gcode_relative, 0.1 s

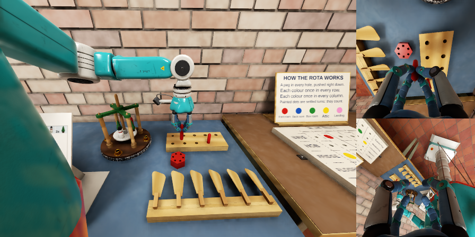R 299 -299 1256, 10 40 -91, -87 48 11, 40, tips 0 -26 123, 27 0 123, 0 27 123, -27 0 123. L 418 332 922, 1 -1 -100, 4 100 -1, 8, tips 0 10 123, 12 0 123, 0 -11 123, -9 0 122. Base. Head 46 28. Camera 139 66 1166, 61 64 -47, 72 -70 0

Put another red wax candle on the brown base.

T1 G91 G1 X0.0 Y0.0 Z0.0 A0.0 B0.0 C0.0 S39.8
T2 G91 G1 X-20.5 Y7.7 Z3.1 A0.0 B0.0 C1.0 S0.0
